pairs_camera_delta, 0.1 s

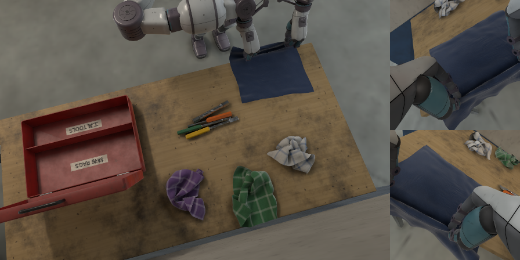R 245 -364 1340, 3 8 100, 26 96 -8, 0, tips 23 50 152, 31 69 155, 6 62 151. L 430 -417 1348, -6 11 99, -25 -96 9, 0, tips 22 -54 150, 30 -70 154, 6 -64 152. Base. Camera 2020, -4 -29 -96

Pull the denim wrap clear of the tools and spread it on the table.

R: position x=+0 y=+0 z=+0 thumb thumb_x=-1 thumb_y=-2 thumb_z=-2 index index_x=-1 index_y=+2 index_z=-2 middle middle_x=+0 middle_y=+14 middle_z=+2 | L: thumb thumb_x=+3 thumb_y=-22 thumb_z=-10 index index_x=+0 index_y=+19 index_z=-8 middle middle_x=+0 middle_y=+5 middle_z=-3 | base forward=+0 left=+0 turn_left=+0.0
